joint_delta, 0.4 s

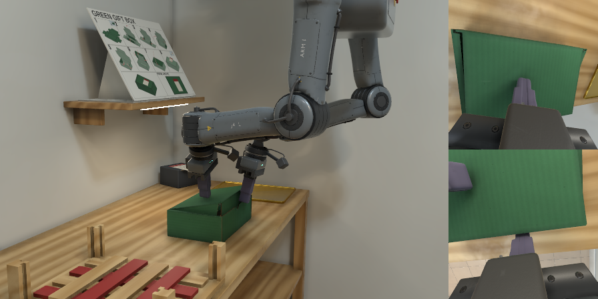R joints -15 8 -44 100 26 -69 17, 282 -25 890, 20 10 -97, 3 -99 -10, 0. L joints -2 1 -13 89 -56 -67 68, 379 40 910, 9 -34 -94, -2 -94 34, 0. Torso joints 656. Base. Camera -170 1205 1241, 38 -91 -16, -92 -39 1

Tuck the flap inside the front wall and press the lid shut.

R502573397588600466508500 L503516476477541528479500 B500500500
